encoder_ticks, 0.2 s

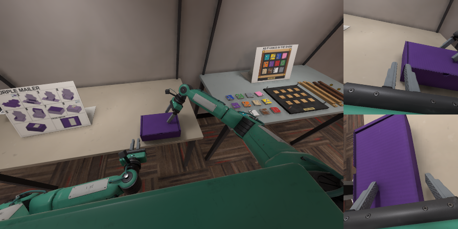R joints 50 27 -55 80 88 -82 -45, 613 -69 858, -20 57 -79, 97 -1 -25, 100. L joints 25 41 -84 133 -45 -88 86, 441 127 890, 96 0 -26, 0 -100 1, 16. Torso joints 662. Base. Camera 131 -13 1449, 64 -11 -76, -17 -99 0
2622,2351,1422,2955,3049,1113,1531,100,2337,2513,1096,3561,1534,1049,3022,16,662,0,0,2048

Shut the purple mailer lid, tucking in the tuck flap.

2620,2353,1422,2959,3045,1117,1531,96,2337,2513,1096,3561,1534,1048,3022,16,662,0,0,2048
